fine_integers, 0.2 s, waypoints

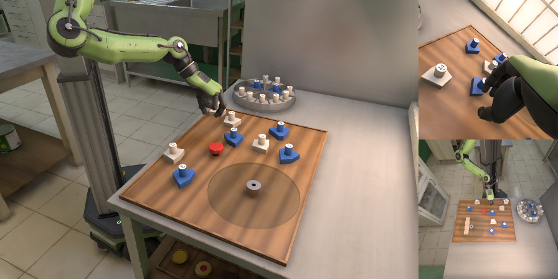R 333 -375 110, 2 -2 -100, 85 -53 3, 27, tips 15 26 124, 24 68 125, 6 68 125, -10 40 66. Base. Camera 149 -1203 568, 17 81 -56, 98 -21 -1
33313,-37451,10971,27220,15083,89,2727,1516,2567,12414,2415,6777,12548,586,6813,12485,-984,3988,6587,0,0,0

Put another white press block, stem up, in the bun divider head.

33160,-37575,10941,27189,15039,101,2730,1538,2593,12421,2413,6781,12546,581,6750,12481,-989,4051,6507,1,0,-2522
